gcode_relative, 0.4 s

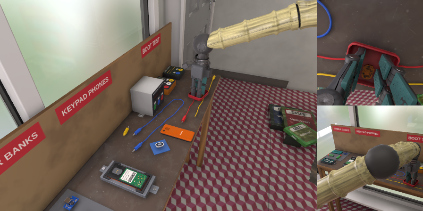R 743 -553 803, 0 1 -100, -9 -100 -1, 27. Camera 458 254 1343, 43 -68 -59, -85 -52 -2

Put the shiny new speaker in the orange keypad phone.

G91 G1 X-0.3 Y-0.7 Z7.6
